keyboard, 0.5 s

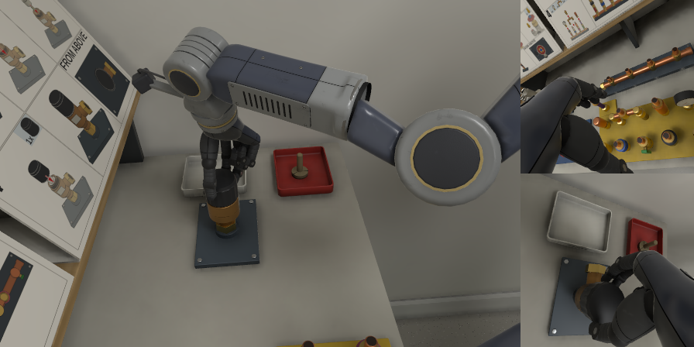R -91 470 531, -13 94 -31, 34 33 88, 53, tips 14 13 124, 24 81 125, 5 81 125, -10 43 56, -22 42 51. L 128 328 107, 0 100 0, 94 0 35, 96, tips 15 12 123, 21 -106 124, 4 -106 125, -13 -107 122, -28 -104 102. Base. Camera 591, -4 65 76, 100 6 0

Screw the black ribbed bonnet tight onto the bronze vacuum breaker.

R> d1 s1 e52 x15
